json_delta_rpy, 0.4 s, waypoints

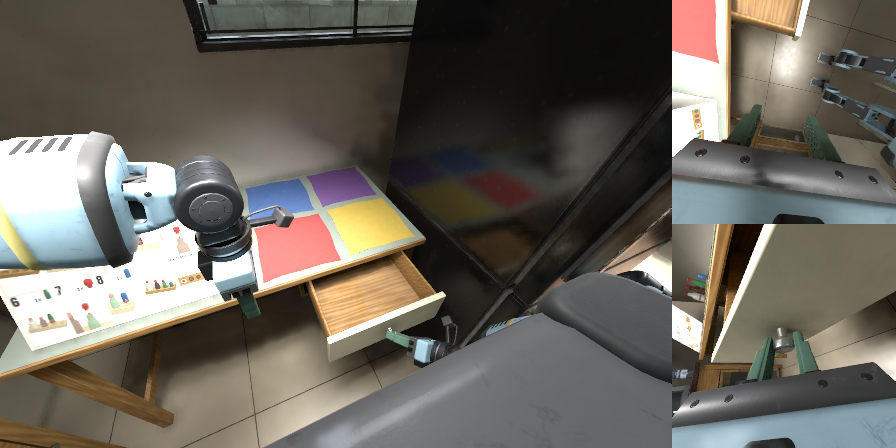R 356 -303 703, 78 45 -44, 1 -71 -70, 27. L 405 19 1044, -1 0 -100, -100 1 1, 61. Base. Head -22 42. Camera 131 -31 1418, 69 -28 -67, -37 -93 0

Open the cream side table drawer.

{"right": {"position": {"x": -19.5, "y": -0.6, "z": -0.9}, "rotation": {"roll": 0.0, "pitch": 0.6, "yaw": 0.4}, "grip": 0.00}, "left": {"position": {"x": -1.1, "y": -0.1, "z": 0.4}}, "base": {"forward": 0.1, "left": 0.0, "turn_left": 0.0}}
